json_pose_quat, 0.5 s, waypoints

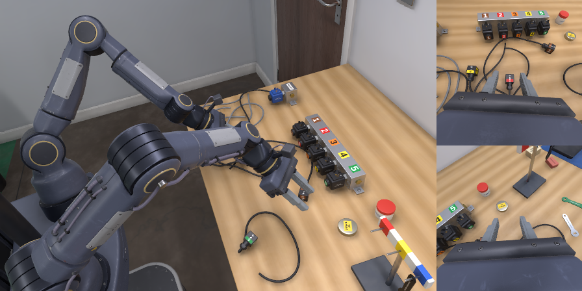R 651 -205 129, 47 -52 -71, -74 -67 0, 46. L 605 96 105, 68 -27 -68, -37 -93 1, 46. Camera 351 -639 835, 17 70 -69, 92 -37 -15
{"right": {"position": [0.651, -0.205, 0.129], "rotation": [0.155, 0.846, -0.375, 0.346], "gripper": 0.046}, "left": {"position": [0.605, 0.096, 0.105], "rotation": [0.077, 0.902, -0.169, 0.389], "gripper": 0.046}}

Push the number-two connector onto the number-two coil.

{"right": {"position": [0.657, -0.207, 0.129], "rotation": [0.152, 0.848, -0.366, 0.350]}, "left": {"position": [0.617, 0.087, 0.076], "rotation": [0.070, 0.895, -0.144, 0.417]}}
